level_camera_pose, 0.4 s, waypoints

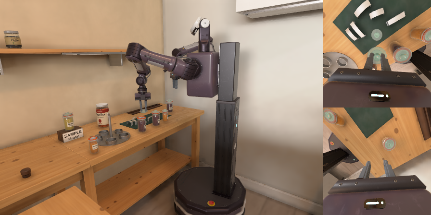R 108 259 1703, 0 100 0, -32 0 95, 38. L -143 365 1386, 1 100 0, 99 -1 13, 20. Base. Camera 494, -1 25 97, 100 3 0
R527565676500600500468500595038 L464591596501600500599499513020 B500500500

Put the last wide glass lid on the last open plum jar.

L462585574501600500599499514012
